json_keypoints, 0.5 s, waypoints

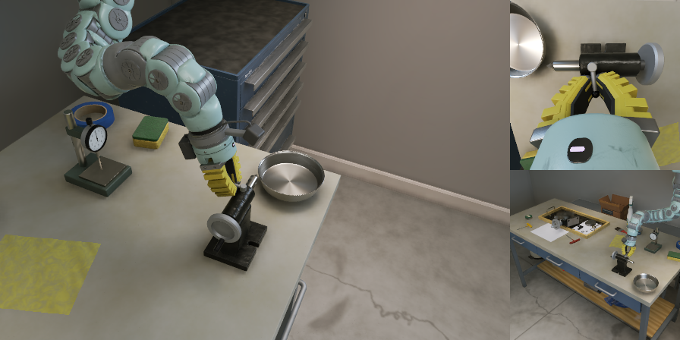R 615 -153 132, 35 0 -94, 17 -98 6, 5. Camera 851 -639 643, -27 70 -66, 92 40 5
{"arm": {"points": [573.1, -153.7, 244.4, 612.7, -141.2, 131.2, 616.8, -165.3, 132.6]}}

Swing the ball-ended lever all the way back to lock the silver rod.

{"arm": {"points": [567.9, -159.3, 241.7, 611.6, -152.6, 129.7, 620.7, -170.0, 134.1]}}
